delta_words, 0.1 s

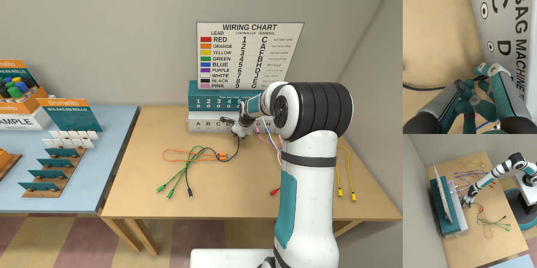R 193 684 666, 1 94 33, 95 -11 29, 23, tips 0 24 108, 25 -9 147, 15 22 146, 4 -8 126, 22 9 80. Base. Head 0 45. Camera 1557, 0 71 71, 100 0 0

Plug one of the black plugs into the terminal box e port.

R right 0 open 6t500504491i494503500m497494501r506493489l498498513
